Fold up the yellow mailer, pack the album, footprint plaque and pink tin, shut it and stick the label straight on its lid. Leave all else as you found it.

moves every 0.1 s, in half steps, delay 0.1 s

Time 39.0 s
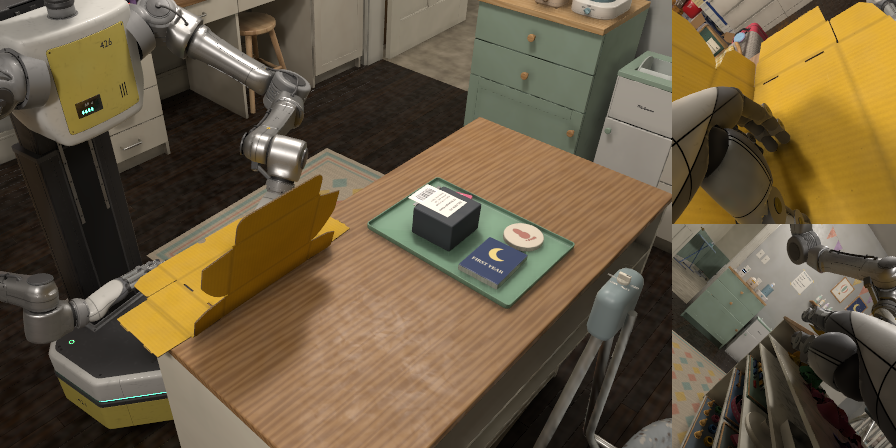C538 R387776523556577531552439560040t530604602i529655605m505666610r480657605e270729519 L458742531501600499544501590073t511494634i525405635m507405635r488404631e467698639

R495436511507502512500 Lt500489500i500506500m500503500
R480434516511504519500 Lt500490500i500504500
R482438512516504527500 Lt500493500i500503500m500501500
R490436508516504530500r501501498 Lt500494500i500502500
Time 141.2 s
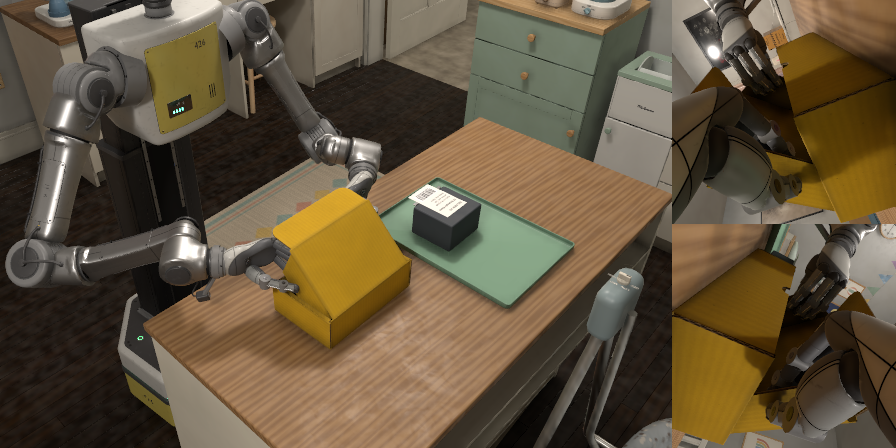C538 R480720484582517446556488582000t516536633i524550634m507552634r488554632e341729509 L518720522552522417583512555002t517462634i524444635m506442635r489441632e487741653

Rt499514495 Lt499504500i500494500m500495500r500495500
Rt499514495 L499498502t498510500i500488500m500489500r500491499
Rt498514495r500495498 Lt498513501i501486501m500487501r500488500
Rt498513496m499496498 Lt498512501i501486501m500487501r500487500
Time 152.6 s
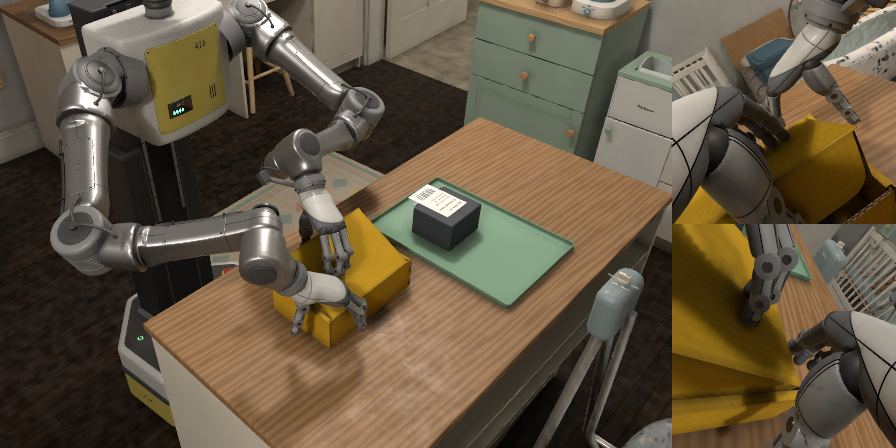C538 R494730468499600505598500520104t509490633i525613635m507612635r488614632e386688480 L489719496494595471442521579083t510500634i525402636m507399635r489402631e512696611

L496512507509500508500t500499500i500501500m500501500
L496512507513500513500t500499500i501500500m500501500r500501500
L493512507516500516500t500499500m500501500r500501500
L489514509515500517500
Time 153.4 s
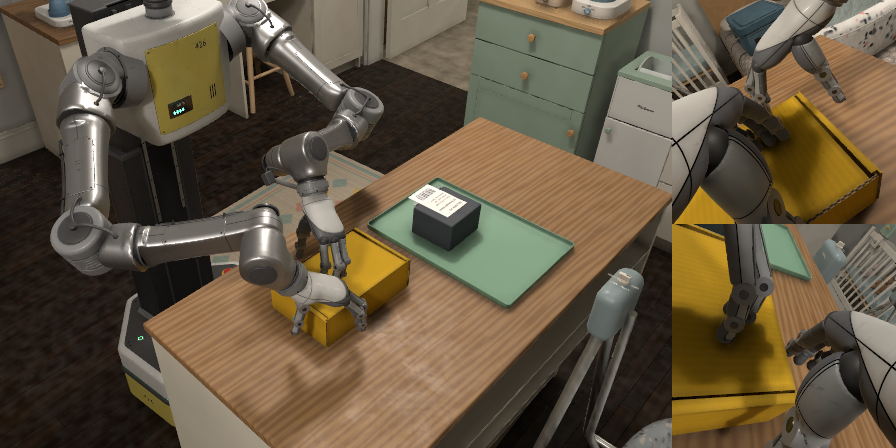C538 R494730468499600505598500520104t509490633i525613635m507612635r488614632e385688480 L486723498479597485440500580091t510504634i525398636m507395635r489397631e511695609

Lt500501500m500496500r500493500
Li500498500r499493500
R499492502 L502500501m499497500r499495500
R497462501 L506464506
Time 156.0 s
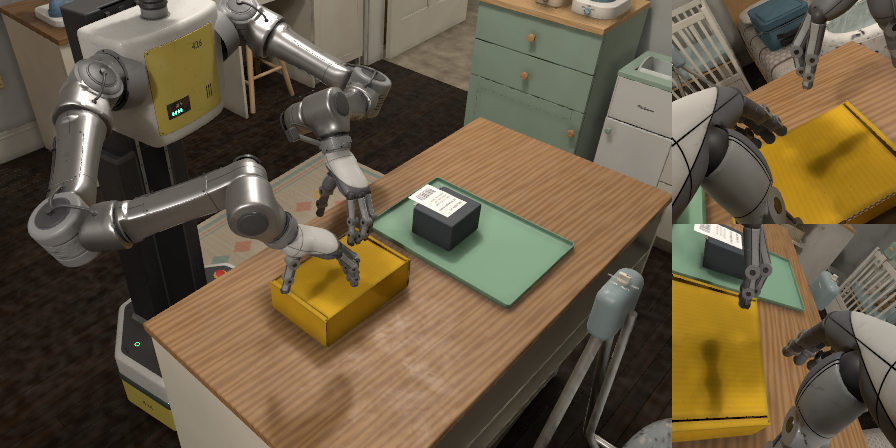C538 R492705472499600505596500530104t509490633i525613635m507612635r488614632e382675472 L500705512479596484433498574097t509506634i525393636m507392635r488391631e516685620

B497478553
B498483541
B499491522
hold
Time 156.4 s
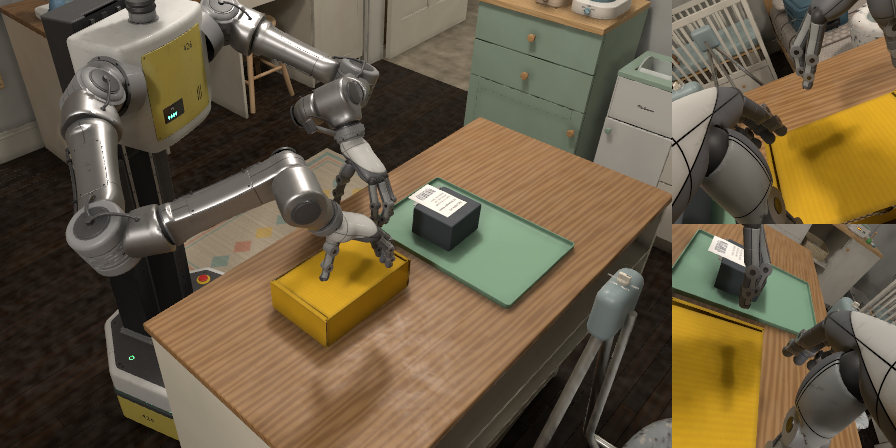C538 R507705482498600505590500543104t509490633i525613635m507612635r488614632e400675466 L509705523482596481423498564097t509506634i525393636m507392635r488391631e510685633

hold
hold
hold
hold
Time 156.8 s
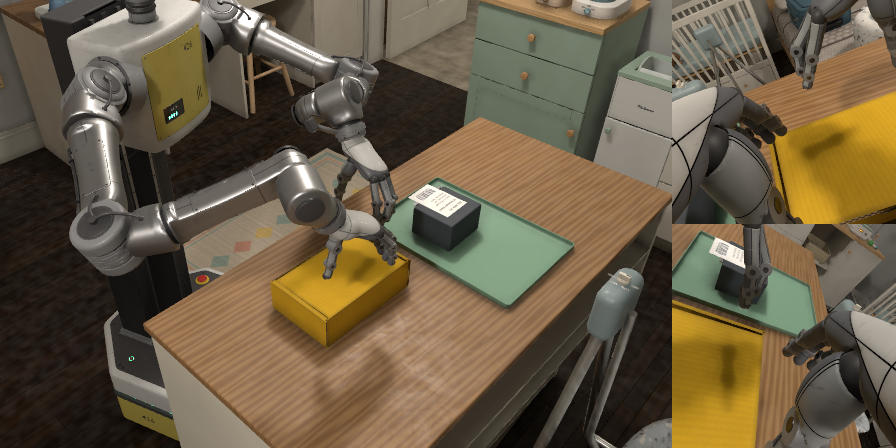C538 R508705483498600505590500543104t509490633i525613635m507612635r488614632e402675466 L510705523482596481423498564097t509506634i525393636m507392635r488391631e509685634

L520502542499494483500t500497500i500501500m500502500r500503500
L541508583499490466500t501494500i500505500m500506500r500506500
L548510601499486454500t501491500i500508500m500509500r500509500
L548512601501482448500t502490500i500510500m500510500r500510500
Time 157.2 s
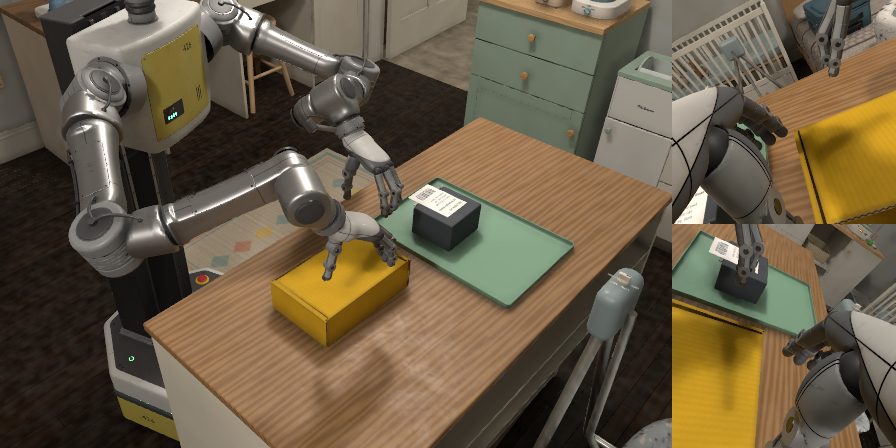C538 R508705483498600505590500543104t509490633i525613635m507612635r488614632e402675466 L517707537504598480420515558085t510499634i525398636m507398635r488398631e511688646

L546514598502482443500t502490500i500510500m500511500r500510500e505514575
L545516595502482443500t502490500i500510500m500511500r500510500e502514573
L547516596502482443500t502490500i500510500m500511500r500511500e497516573
R496498499498496499500 L548518597500480442500t502489500i500511499m500510500r500511500e493522572
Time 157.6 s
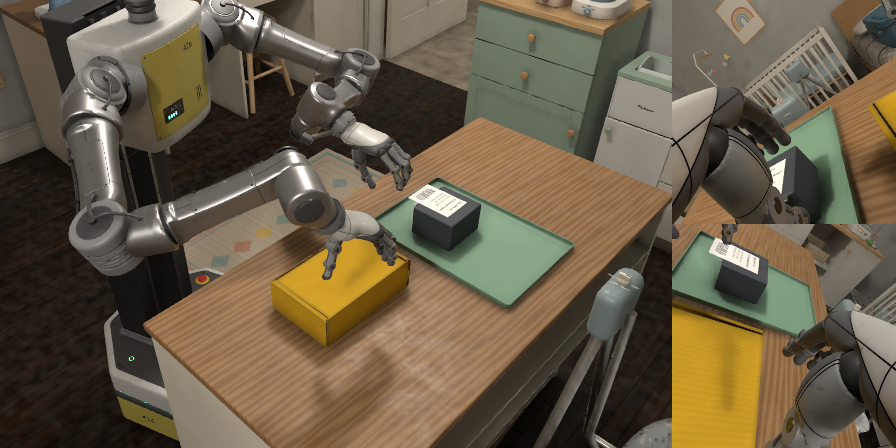C538 R507705482498600505590500543104t509490633i525613635m507612635r488614632e401675466 L528709554541590483425543549062t512488634i525410636m507410635r488409631e512690658

R480500480491480496500 L549526595500480442500t502490501i500511500m500510500r500511500e489522567
R461506457483462493500 L549542585500482445500t501491500i500511500m500511500r500511500e486526558
R451508443481452492500 L538568552501488460500t501491500i500510500m500507500r500505500e481536533
R449508442481450492500 L526586519501492477500t500497500i500505500m500505500r500505500e479542506
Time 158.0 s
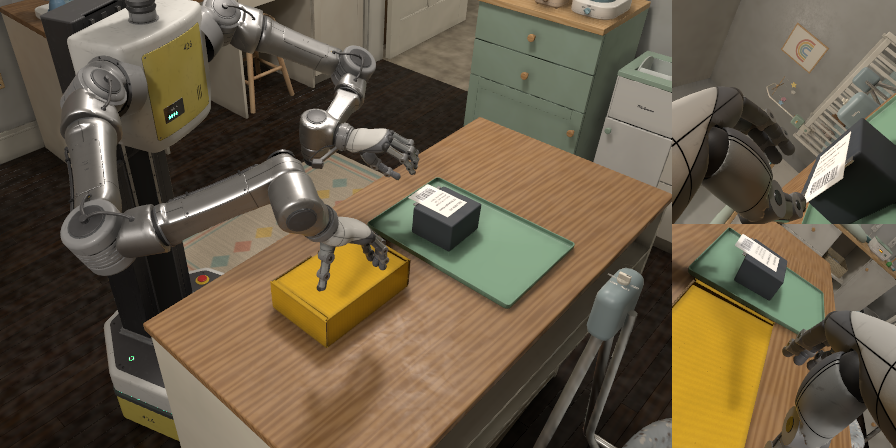C538 R501707474503600495577501563104t509490633i525613635m507612635r488614632e397674464 L540718574576565491443572540033t514475634i525425635m507425635r488424631e508697674

R451508441479452491500 L514562504502496489500t500498500i500503500m500503500r500504500
R451510443478452493500 Lt500501500m499500500r500503500
R449508442478452493500 Lt500493498i500505499m500502499
R450508445480452494500 L498498503t500499500i500501500m500501500
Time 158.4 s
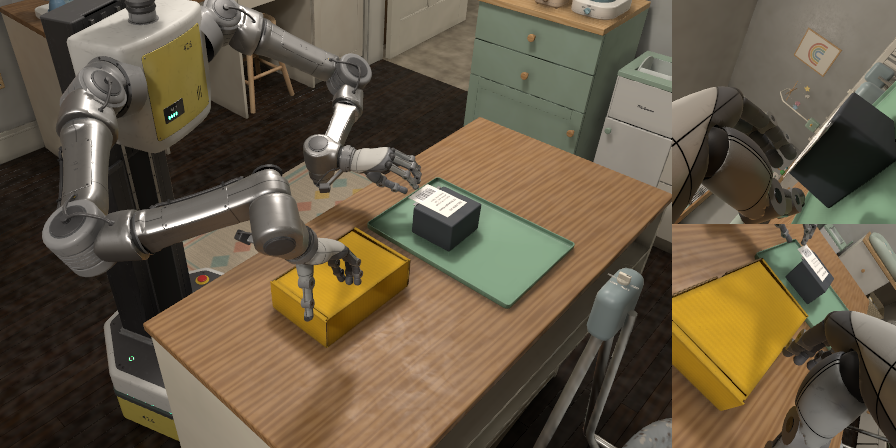C538 R493709462512598484554507584104t509490633i525613635m507612635r488614632e392673463 L542725574579561493446574540029t515473634i525428635m506427635r489428631e506701673

R451508443480452494500 Lt500499500i500501500m501500500
R454506446481454492500 Lt500493499i499503499m500502500
R471504468488470497500 Lt500500501i500499500m500501500
R489500491 Lt500499500i500499500
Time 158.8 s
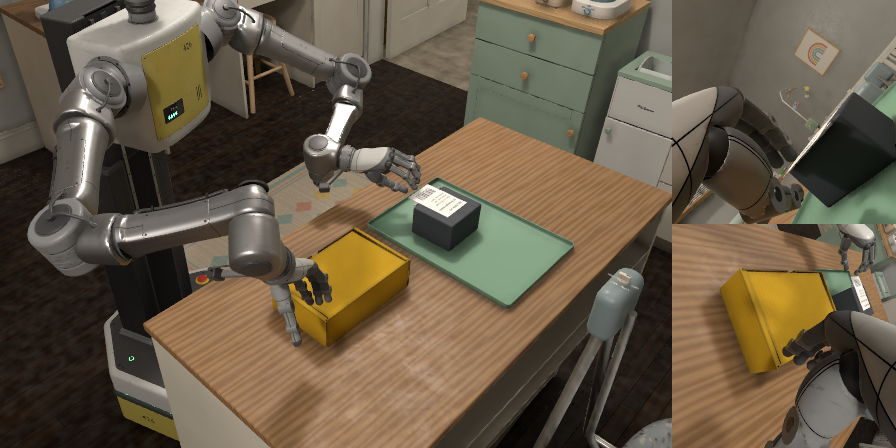C538 R483710450524594477524517596104t509490633i525613635m507612635r488614632e387672462 L542726574579561493446574540021t516467633i524432635m507429635r489428631e506701673

R499496504497500501500 Lt499503501i501497501
R499496504 Lm500499500
hold
hold
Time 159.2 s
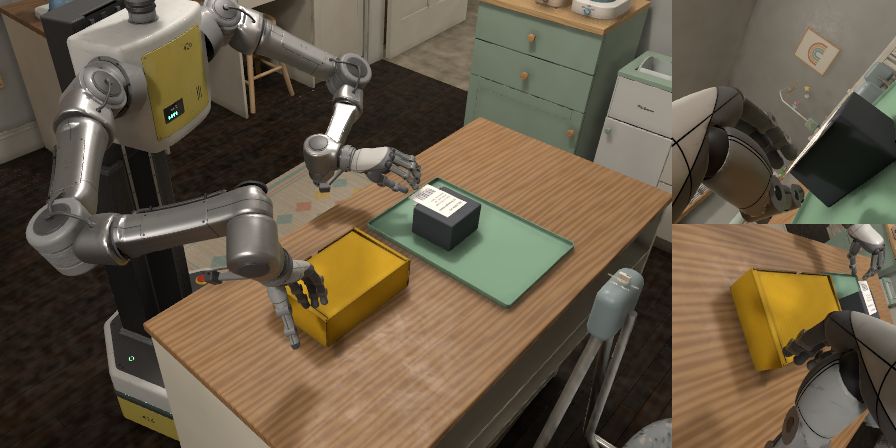C538 R483710449525594476522518596104t509490633i525613635m507612635r488614632e387671462 L542726574579561493446574540025t515470634i525429636m507429635r489428631e506701673

Rt501510503i500507497m500504500
Rt508549504i502520490m499516497r499508497
Rt515584490i503534478m499536488r497517493
Rt518595468i503531476m498539483r494533482
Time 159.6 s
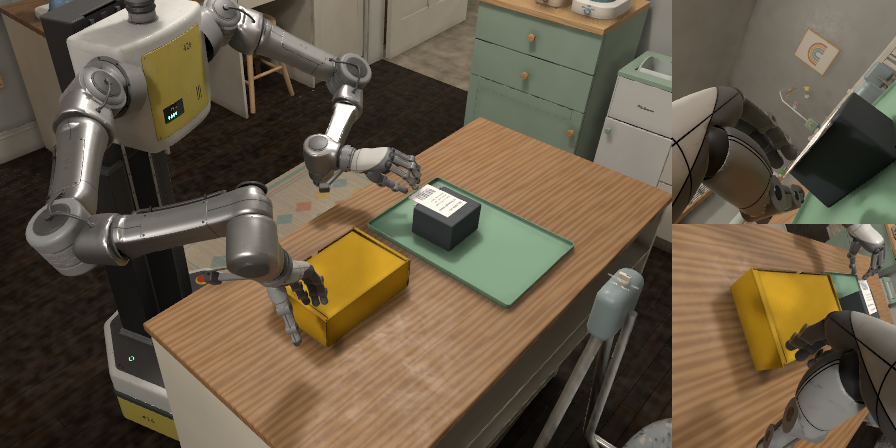C538 R483711449524594476523518596089t513520638i526627628m506624634r488618630e387671461 L542726574579561493446574540026t515470634i525429636m507428635r489428631e506701673

Ri502518484m499531481r494529482
Ri501507493m499517487
Ri500505495m500509492r498510490
Rt502506494r499506493
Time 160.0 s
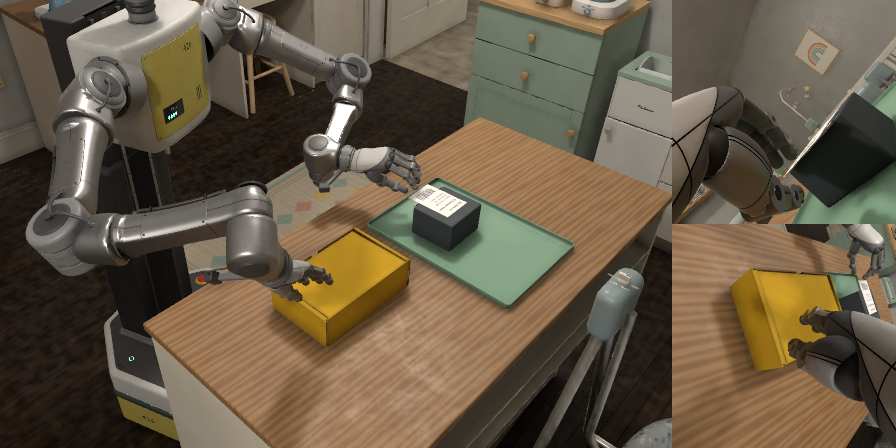C538 R483711449524594476523518596043t529600606i529653607m505665611r481652610e387671461 L542726574579561493446574540026t515470634i525429636m507428635r489428631e506701673

L501498498
Rm500500499 L516498484
Rm500501499r500501500 L530498472
Rm500500499 L528498476
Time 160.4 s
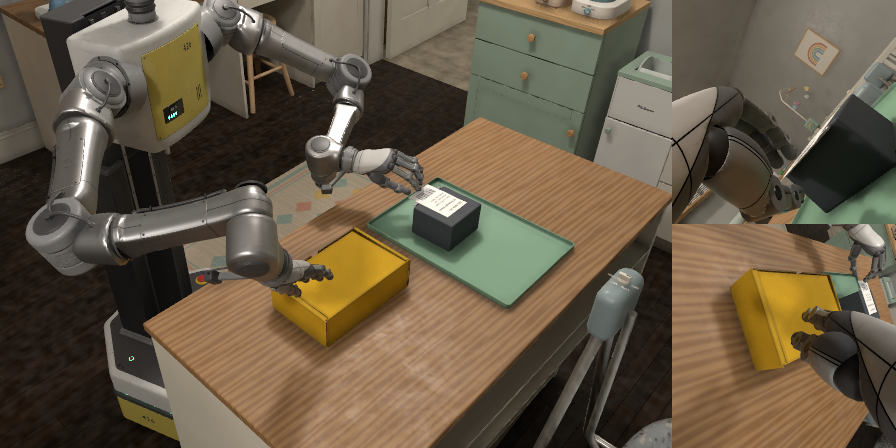C538 R483710449524594476523518596040t530604601i528655605m505666610r481656605e387671461 L544725571579561493446574540026t515470634i525429636m507428635r489428631e507701672

Rm500499500 L517498485
L507496493
hold
hold
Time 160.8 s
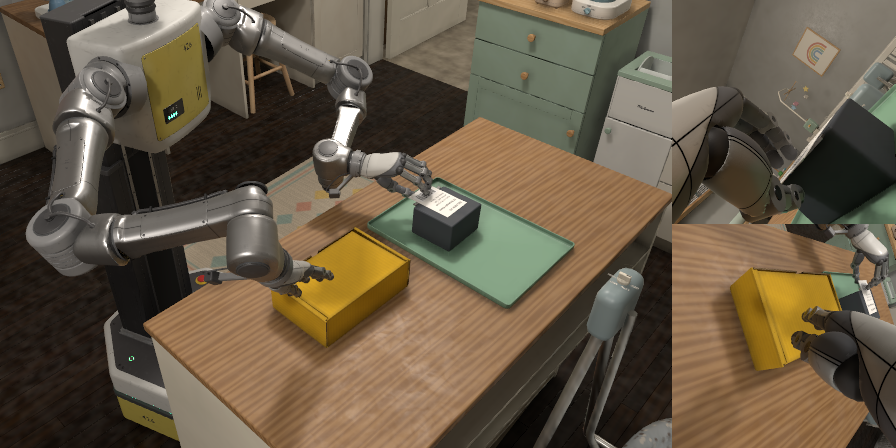C538 R483710449524594476523518596039t530605601i528655605m505665610r481657605e387671461 L548725568579561493446574540026t515470634i525429636m507428635r489428631e507701668

Lt500498500i500502500m500501500r500501500
Lt501494500i500506500m500504500r500505500
Lm500504500
Lt501495500i500506500m500504500r500505500
Lt501495500i500506500m500504500r500505500
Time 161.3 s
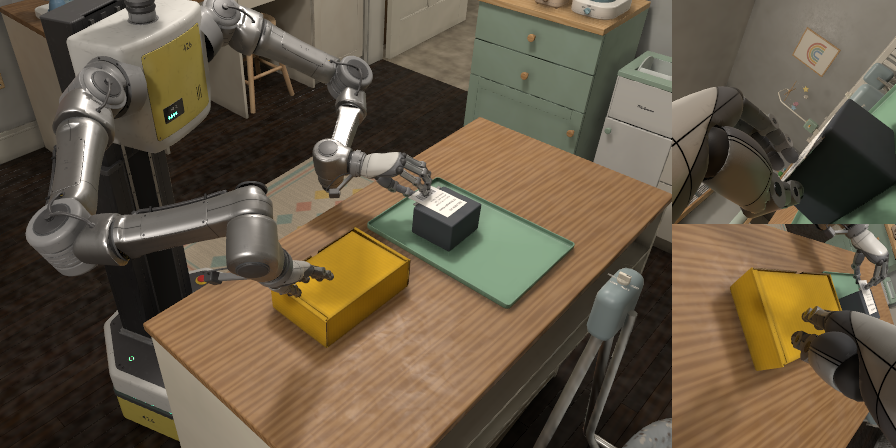C538 R483711449524594476523518596039t530605601i528655605m505665610r481657605e387671461 L548725568579561493446574540017t516466634i525434636m507431635r489432631e507701668

Lt501496500i500504500m500504500r500505500
L501500503t501496500i499501499m500505500r500505500
L501500503t501495500i499500499m500505500r500505500
Lt501494500m500505500r500505500
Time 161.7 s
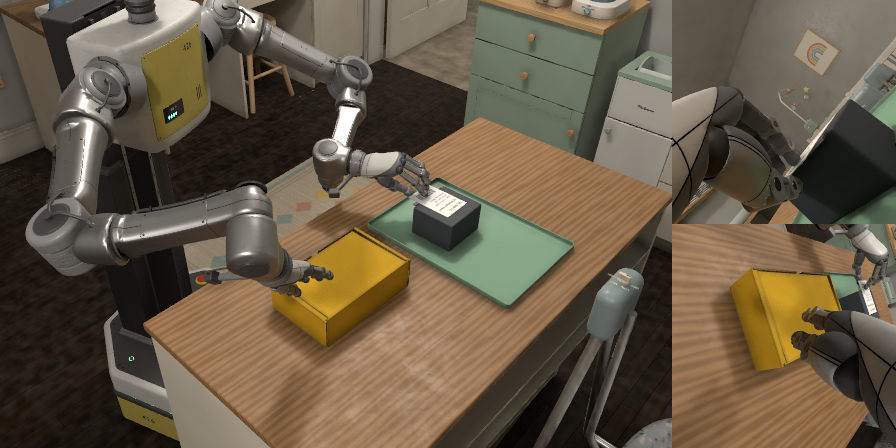C538 R483710449524594476523518596039t530605601i528655605m505665610r481657605e387671461 L548725568579561493446574540009t516462635i525436636m507437635r489438631e507701668

Lt500499499m500505500r500505500
Lm500505500r500504500
Lt501493498i500503499m500501499r500501500
Lt502487497i500505499m500500499
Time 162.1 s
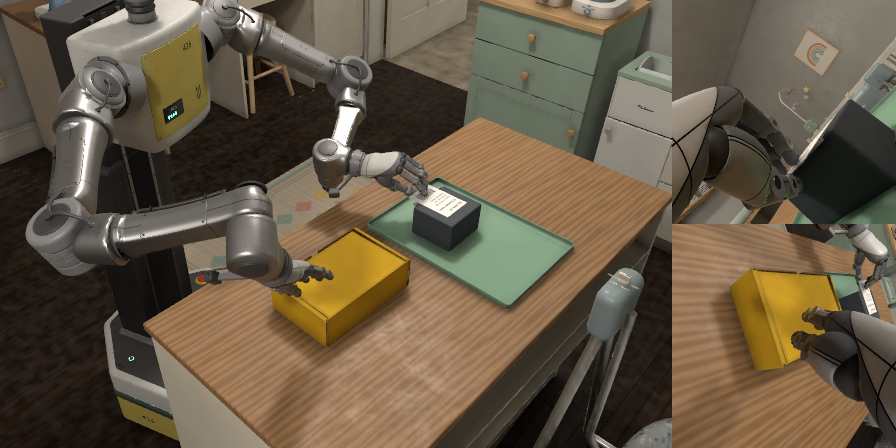C538 R483711449524594476523518596039t530605601i528655605m505665610r481657605e387671462 L548725568579561493446574540008t516463635i525436635m507442635r489444631e507701668

Lt502487497
Lt501489497m500502499
Lt501491498i499505498m499504499
Lt501491497i499506497
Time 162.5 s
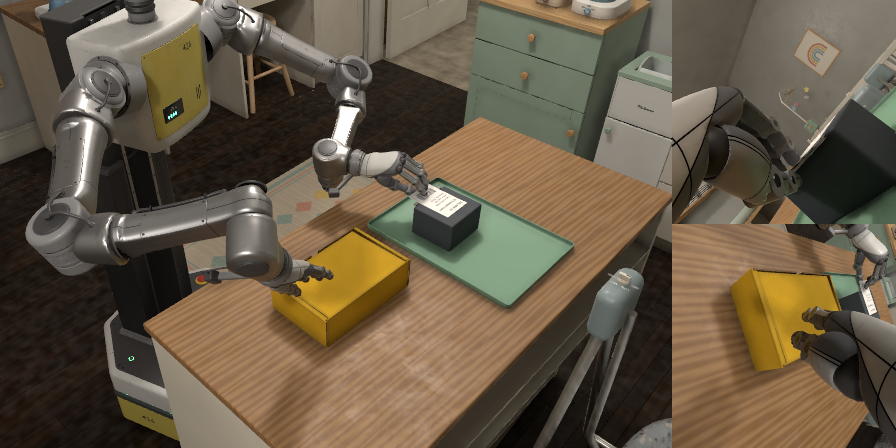C538 R483710449524594476523518596039t530605601i528655605m505665610r481657605e387671462 L548725568579561493446574540004t517458634i525436636m507440635r489443631e507701668

Lt501490497i499507498
Lt501488496i499507498m500504498
L502502501t501488496m500505498
Lt501487495i498508497
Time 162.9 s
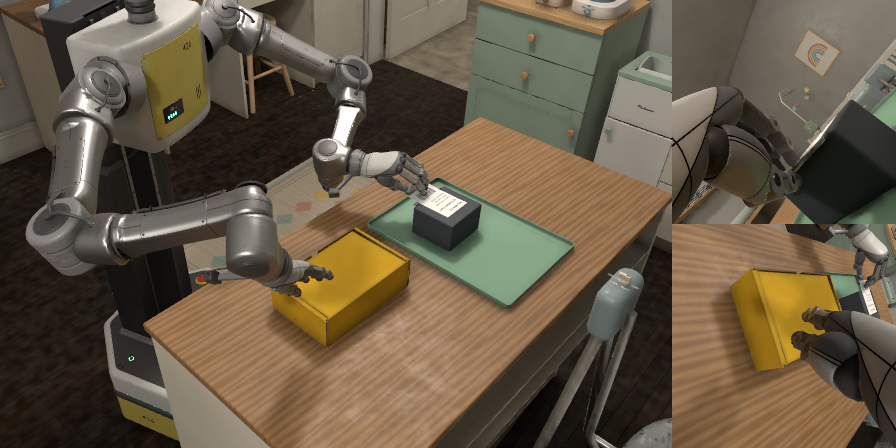C538 R483710449524594476523518596039t530605601i528655605m505665610r481657605e387671462 L548725568579561493446575539002t517457634i525437635m506440635r489443631e507701668

Lt501487495
L502502501t500488496m500506497
L504494498500500500500t500488496e504492493
L508484496501502498500t500489496e508484491
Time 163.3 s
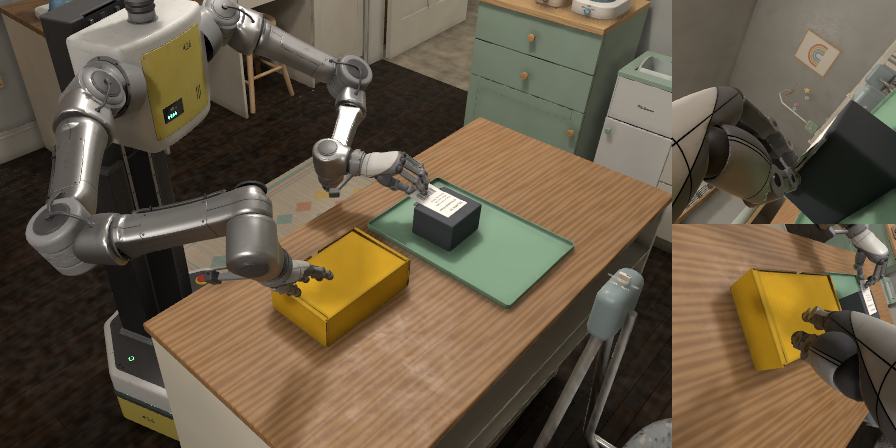C538 R483710449524594476523518596039t530605601i528655605m505665610r481657605e387671462 L548725568579561493447575539001t518456634i524438635m506440635r489443631e508700668

L511466491502502497500t500489497e513476492
L516454487502502497500t499490497i500504499e514472490
L517444485502504497500t499490496e514468490
L516442487501504496500t499490496i500501500m500507497e514468493
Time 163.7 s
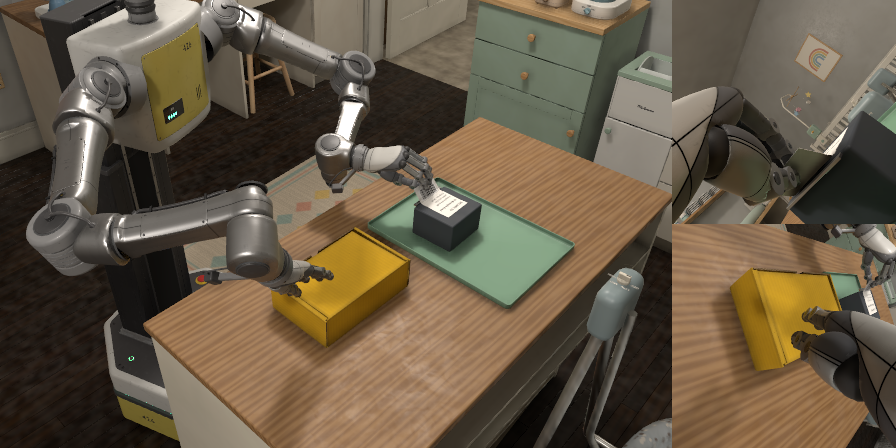C538 R483711449524594476523518596039t530605601i528655605m505665610r481657605e387671462 L551717565581559492449575542000t518454634i524442634m507440635r489443631e510694667

L513442487502504494500t498494498m500505498e513470492
L512444489502504494500t497496499i500501500m500503499e513468492
L509442494t497496499i500502499
L503444499t497496498
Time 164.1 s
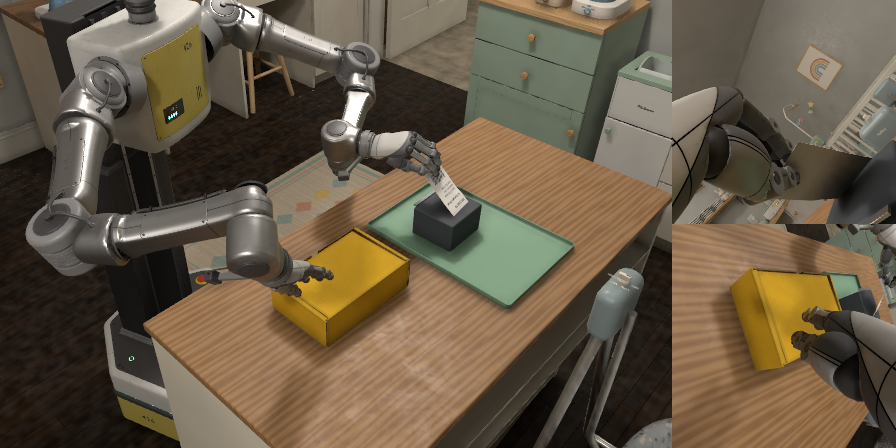C538 R483710449524594476523518596039t530605601i528655605m505665610r481657605e387671461 L554706562582556491453576544000t518454634i524440635m507442634r489443631e513689666

L498464503t497495498
Lt497494498i500503499m499504498r500501500
L499496502t497494498
Lt497494498
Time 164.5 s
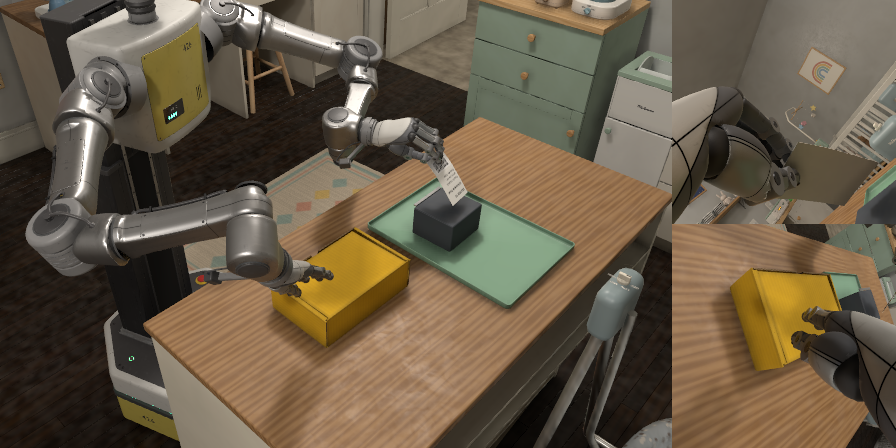C538 R483710449524594476523518596039t530605601i528655605m505665610r481657605e387671461 L554699562582556491453577544000t518454634i525440634m507442634r489443631e514686666

Lt497494498
Lt496494498
L499500504t496494498
Lt496494498
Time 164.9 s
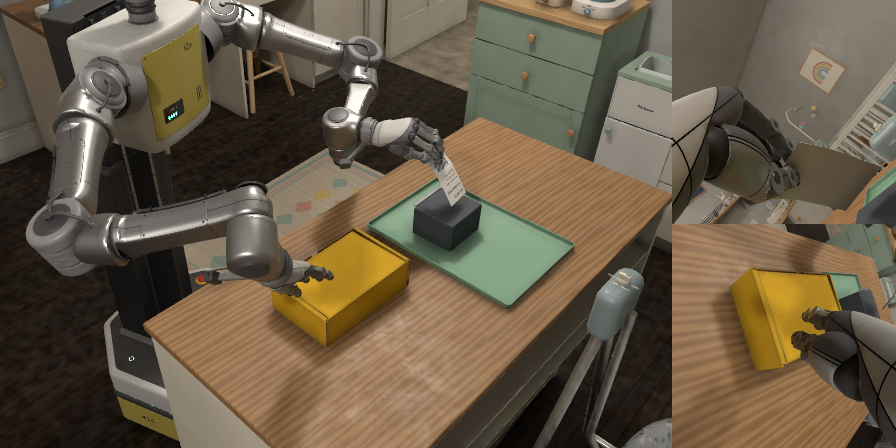C538 R483711449524594476523518596039t530605601i528655605m505665610r481657605e387671461 L554699562583556491453577544000t518454634i525440634m506443634r489444631e514686666

L501498503t496494498
Lt496494498
Lt496494498
Lt496494498
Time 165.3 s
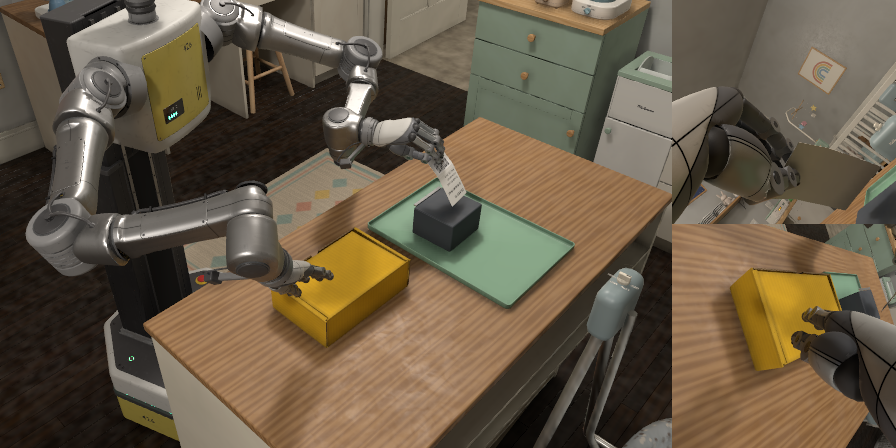C538 R483711449524594476523518596039t530605601i528655605m505665610r481657605e387671461 L555699562583556491453577544000t518454634i525440634m506443634r489444631e514686666

Lt496494498 B500501498
Lt496494498 B499505492
Lt496494498 B498511484
Lt496494498 B496516475
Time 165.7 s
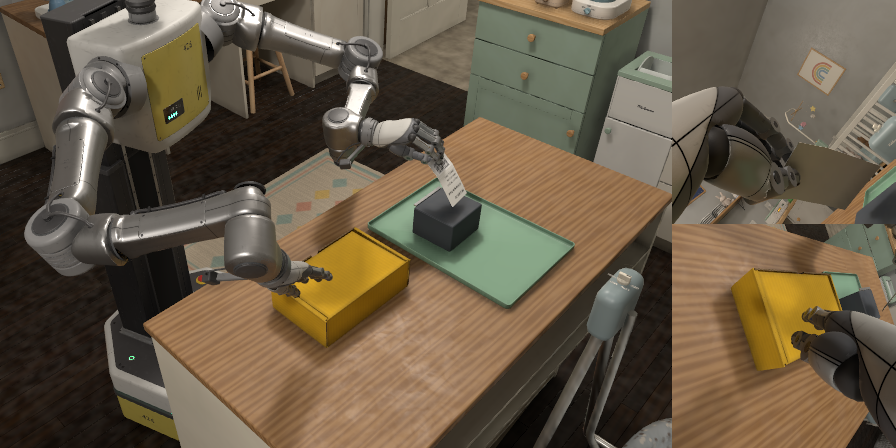C538 R481711449524594476524518595039t530605601i528655605m505665610r481657605e383671463 L554699560582556490454577545000t518454634i525440634m506443634r489444631e515686665

Lt496494498 B495522466
Lt496494498 B495527458
Lt496494498 B494532450
L501500503t496494498 B493536443
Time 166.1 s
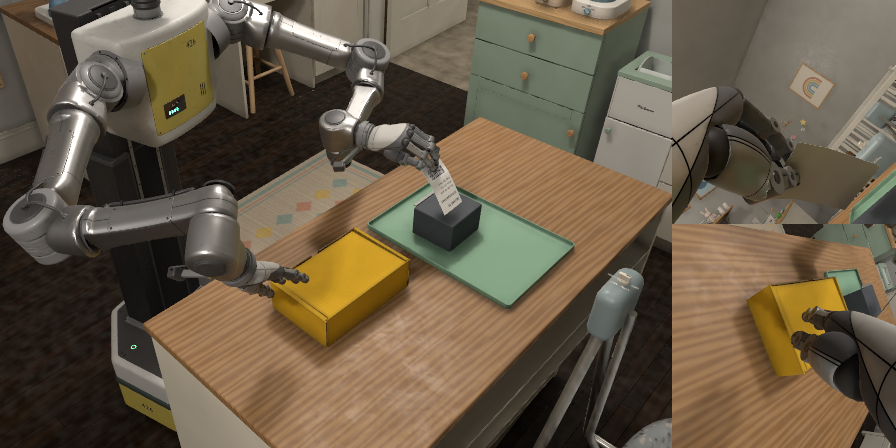C538 R467710449522594474533518593039t530605601i528655605m505665610r481657605e372671471 L550699553581556482458577549000t518454634i525440635m506443634r489444631e520686661

Lt496494498 B493540437
Lt496494498 B493543432
Lt496494497 B492547427
Lt496494497 B492549423
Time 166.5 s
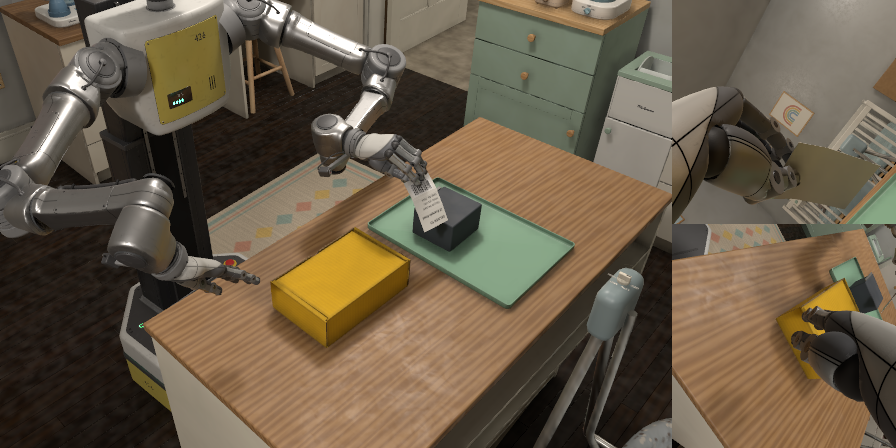C538 R439710451517594470549518585039t530605601i528655605m505665610r481657605e350671491 L540699539576556467468577556000t518454634i525440635m506443634r489444631e531686650

Lt496494498 B492551420
Lt496494498 B492552418
Lt496493498m500503499 B492553418
Lt496493498 B492553418
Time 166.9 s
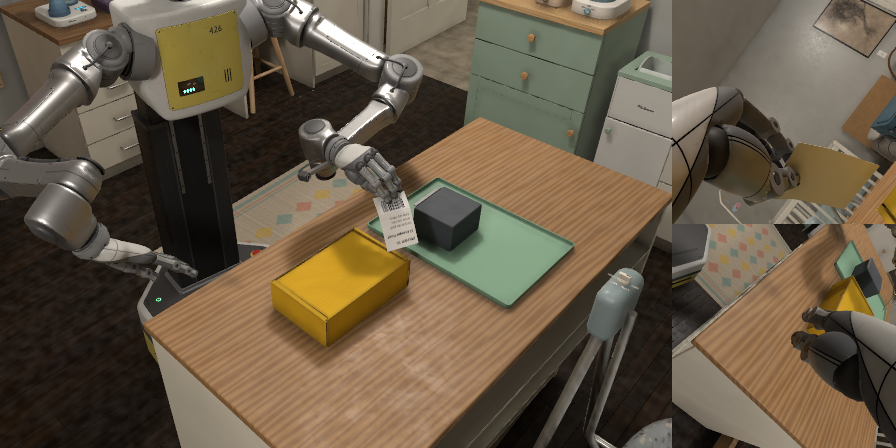C538 R404711463509594467568518571039t530605601i528655605m505665610r481657605e328671522 L523699524567556450482577562000t518455634i525440634m506443634r489444631e541686634

Lt496493498 B492552418
Lt496494497i499502499 B492550420
Lt496493497 B492549423
Lt496494497 B492547427
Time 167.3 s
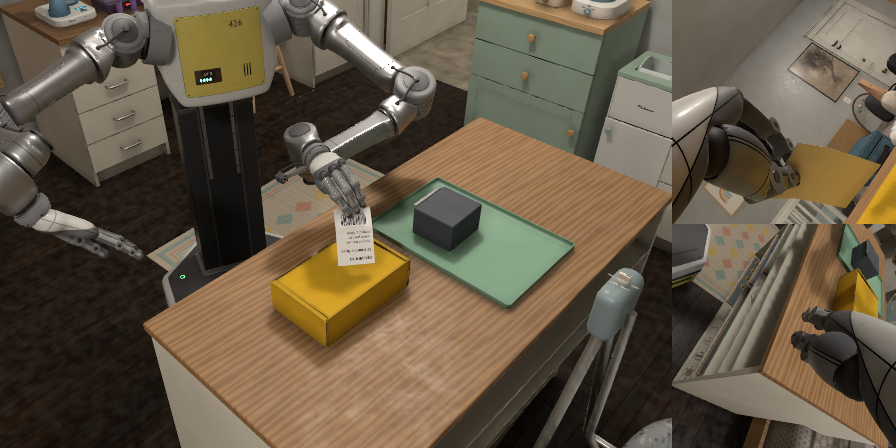C538 R373710482501594466583518552039t530605601i528655605m505665610r481657605e313671559 L503699513552556436497577564000t518454634i525440634m506442635r489444631e547686615

Lt496493498 B493543432
Lt496493498 B493539437
Lt496493498 B493536444
Lt496493497i500503499 B494532451
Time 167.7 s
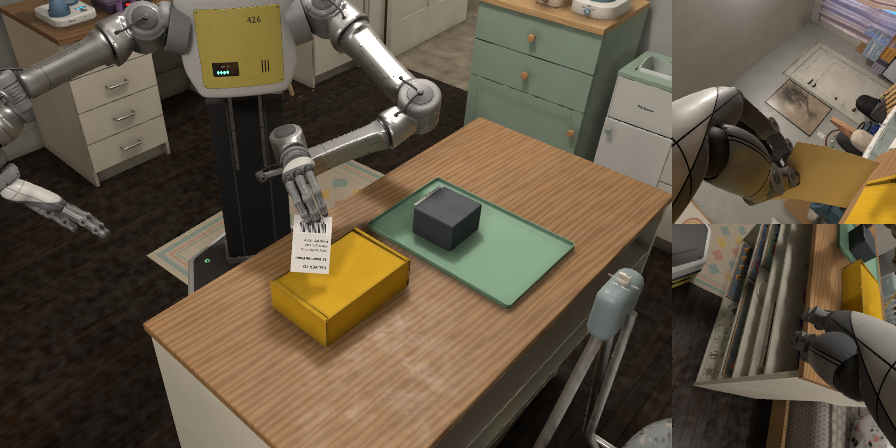C538 R351710505494594466592518534039t530605601i528655605m505665610r481657605e308671592 L484699507538556426511577563000t518454634i524440634m506443635r489444631e548686599

Lt496493497 B495526458
Lt496494497 B496521466
Lt496493498 B497516475
Lt496493498 B498510484
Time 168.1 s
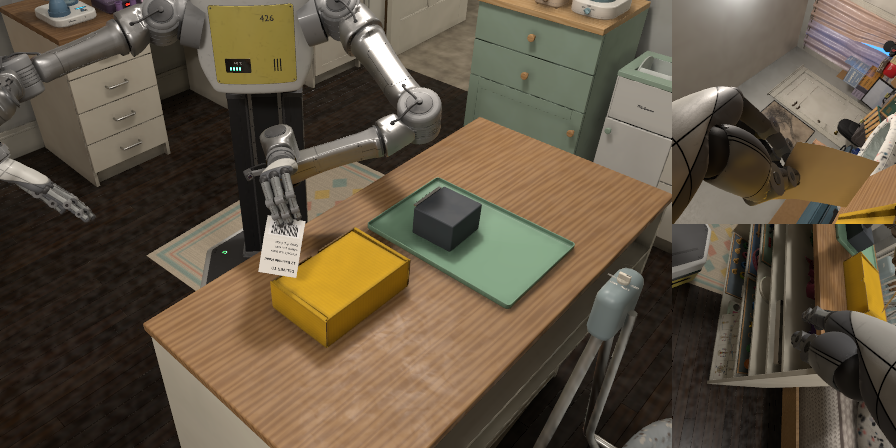C538 R339710521489594467596518522039t530605601i528655605m505665610r481657605e308671613 L472699506528556422519577561000t518454633i524440634m506443635r489444631e547686588

R502498501 Lt496493498 B499504492
Lt496493497
Lt496493497
Lt496493497
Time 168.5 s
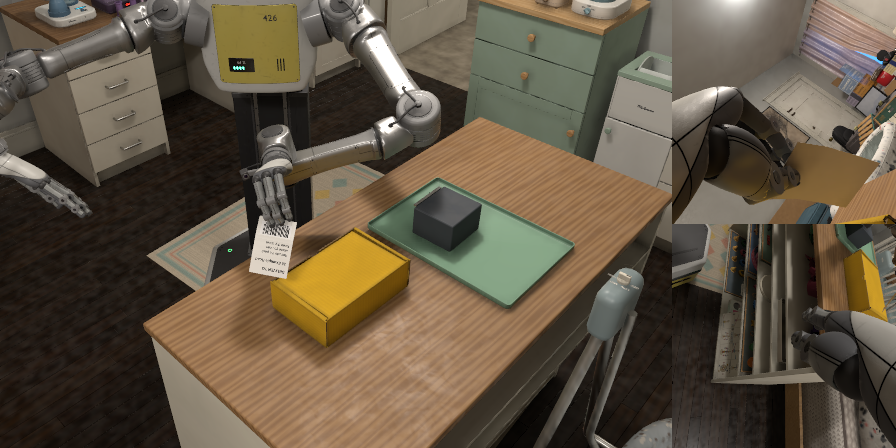C538 R337711525488594468596518519039t530605601i528655605m505665610r481657605e308671617 L469699506526556421521577561000t518454634i525440634m506443635r489444631e547686586

Lt496493498
Lt496493498
Lt496493498
Lt496493497
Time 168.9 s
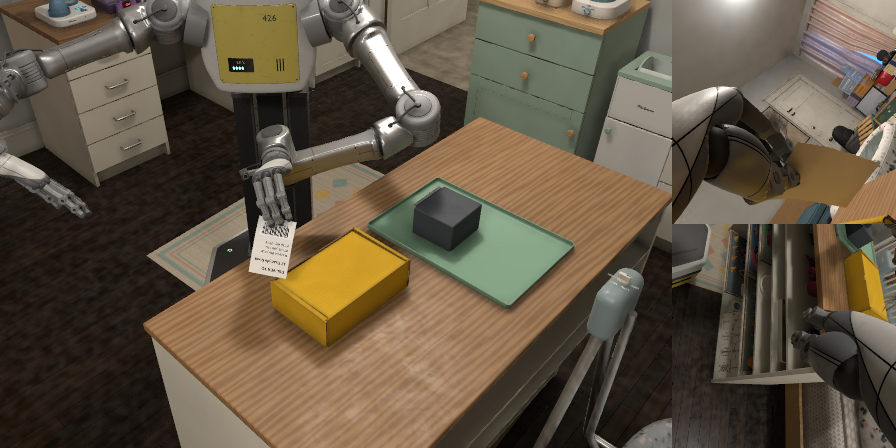C538 R337710525488594468596518519039t530605601i528655605m505665610r481657605e308671617 L469699506526556421521577561000t518454634i525440634m506443635r489444631e547686586

Lt496493497
Lt496493497
R506496502 L505498503t496493498
R538496494502504501500 L529496500494510508500t496493498
R580498484505508503500 L559496498486522517500t496493498
R607496480504510505500 L582496497486532517500t496492497m500504498e604482560
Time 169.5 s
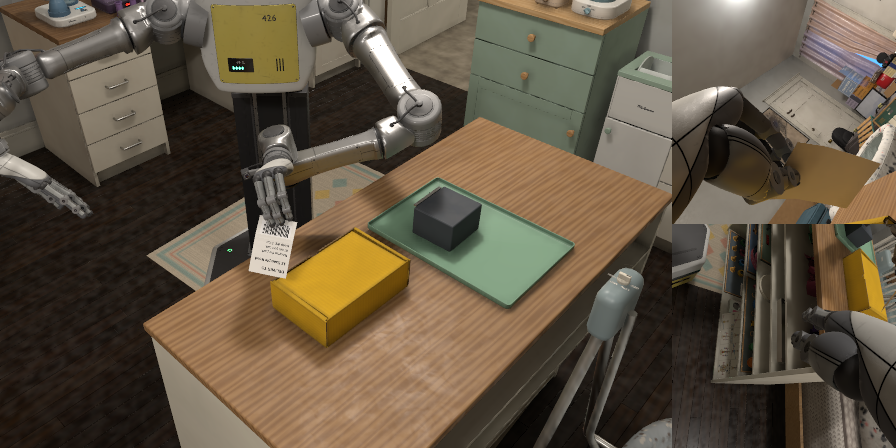C538 R339711524488594469597518518039t530605601i528655605m505665610r481657605e309672616 L470699506522555420521578559000t518454634i525440634m506443635r489444631e550686587

R611496478504510505500 L587496495488538511500t495491497i500504499e605464565
R605498479503512502500 L582496497492540502500t495490496i499505499m500505498e597456567
R604498478502512501500 L574500497496540492500t495490496e580452560
R605498479502512501500 L567500497500538486500t495490496i499505498m500505497r500501500e564452552
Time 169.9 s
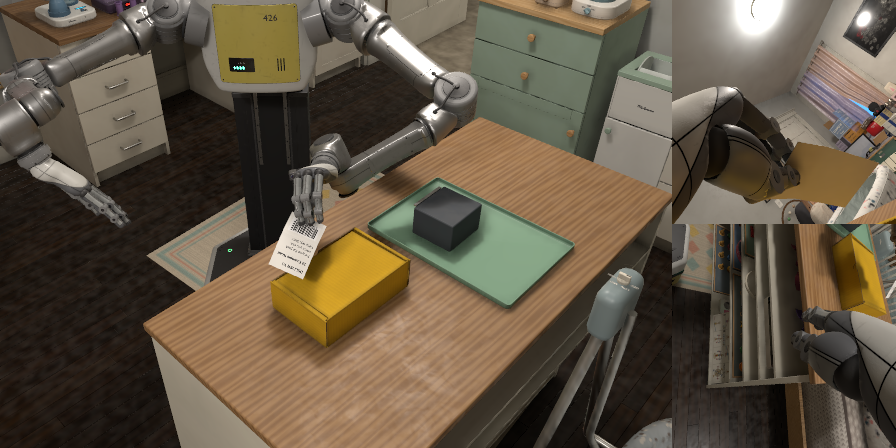C538 R362710519482595473597521511039t530605601i528655605m505665610r481657605e317674606 L486698504497548413528584546000t518454634i525440635m506443635r489444631e571679601

R605498479502512501500 L563504496503536481500t495489496
R605498479501512503500 L561512495504532479500t495489496
R605498479499512502500 L561518495503526481500t495489496
R604496478498512499500 L545514497503514488500t495490496
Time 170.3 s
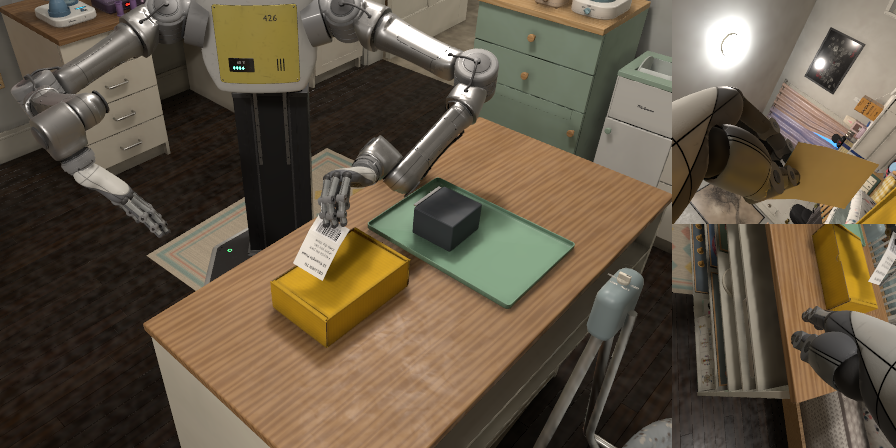C538 R384711514478595477597523502039t530605601i528655605m505665610r481657605e329676596 L499699503481550416549579536000t518454634i524440635m507443634r489445631e583671611

R603498479498512499500 L522506500503506495500t495490496
R603500479498514499500 Lt495491497i500504499m499504498
R601498478497514498500 Lt496493498i500503500m499503499
R603498479495514497500 Lt496493498
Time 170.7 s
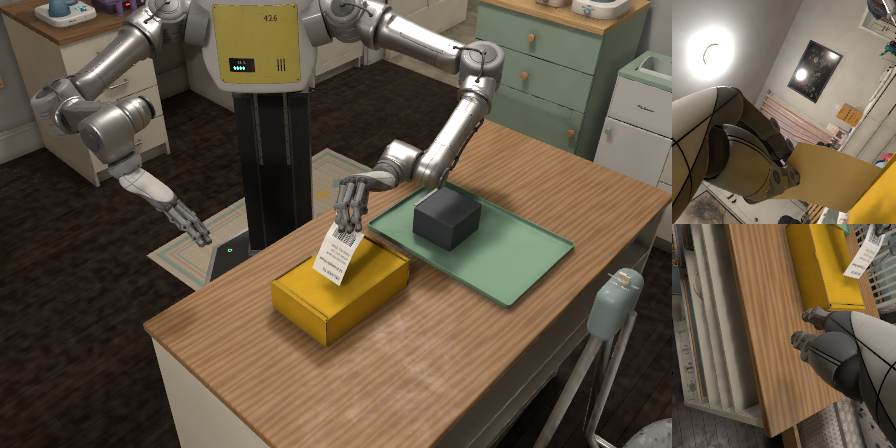C538 R407710509476595479597523492039t530605601i528655605m505665610r481657605e343677586 L505701503478552418556576533000t518454634i525440635m507443634r489445631e585668614

R603498479494514498500 Lt496493498i499503499
R600498480494514498500 Lt496493497m500504498
R600498480492514497500 Lt496493497
R603498479493514496500 Lt496493497
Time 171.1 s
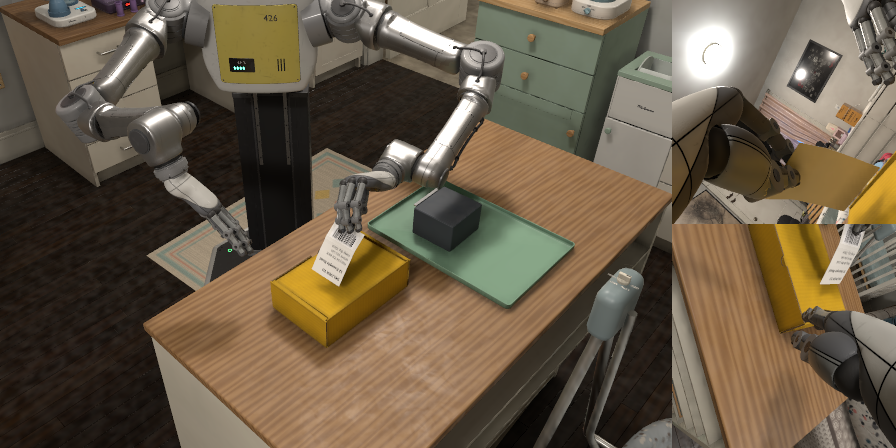C538 R430710504474594479596522480039t530605601i528655605m505665610r481657605e360677579 L505701503478553418556576534000t518454634i524440635m506443635r489445631e585668614

R599500482493514496500 Lt496493497
R565500488494510498500 Lt496493498
R522498496496504499500 Lt496493498
R497498501 Lt496492498m500503499
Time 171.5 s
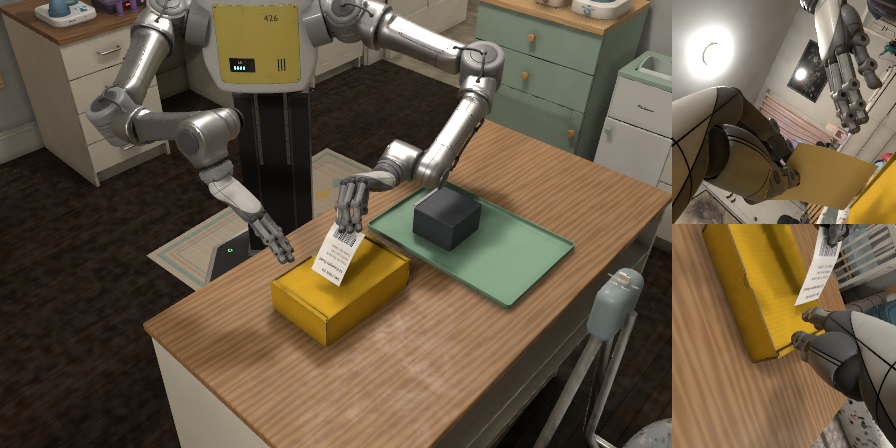C538 R450710500473594478593520470039t530605601i528655605m505665610r481657605e377677575 L505701503478553418556576534000t518454634i524440635m506443634r489445631e585668614

Lt496493497
Lt496493497
Lt496493497
L498498503t496493497
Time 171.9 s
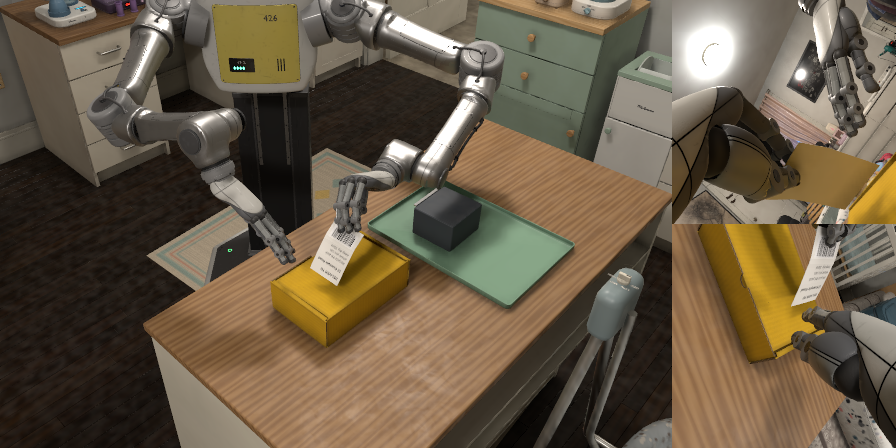C538 R450710500474594478593519470039t530605601i528655605m505665610r481657605e377677575 L505701503478553418556576534000t518454634i524440635m506443635r489445631e585668614

R496500502 L495498504t496492497
R494500501 L493496503t496492497
Lt496492497
Lt496493497
